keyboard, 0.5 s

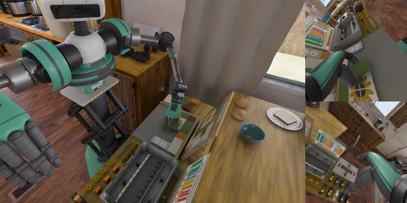R -218 266 163, 0 100 -1, 85 0 -53, 96, tips 15 -12 123, 21 106 124, 4 106 125, -13 107 122, -28 104 102. L 111 706 615, 1 100 1, 35 -1 94, 47, tips 15 -16 124, 23 -78 125, 7 -78 125, -10 -42 56, -22 -42 51. Base. Camera 1556, 1 66 75, 100 -2 0

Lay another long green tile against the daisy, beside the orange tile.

L> a13 f8 s29 e9 x15
